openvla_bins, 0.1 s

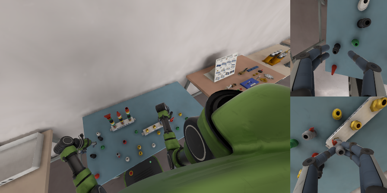R 166 238 932, -13 58 80, -97 -23 1, 13, tips 0 -13 143, 12 16 146, -12 18 146. L -439 410 762, -12 66 75, 87 -30 40, 46, tips 0 32 145, 12 -31 147, -12 -31 147. Base. Camera 1788, 0 -61 -79

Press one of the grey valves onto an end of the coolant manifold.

134 126 120 128 130 131 32 128 127 128 128 129 128 128 129 128 144 131 129 128 128 128 94 128 128 128 128 128 128 128 128 128 128 128 128
